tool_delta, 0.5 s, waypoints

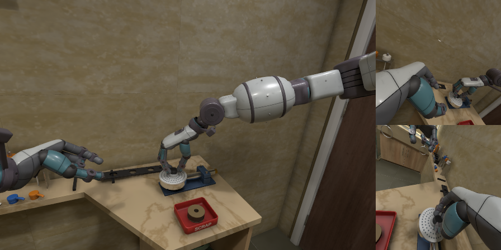R -26 391 619, 1 100 0, -100 1 7, 16, tips 18 40 152, 34 76 154, 8 76 153. L -218 282 431, 78 50 38, 42 4 -91, 29, tips 22 -24 153, 22 -92 155, 8 -54 93. Base. Camera 476, 2 33 94, 100 -6 0

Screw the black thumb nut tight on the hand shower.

R501501500500500527485t510527491i497485495m500488495 L500500500500500500499t501500500i500500500m500500500 B500500500
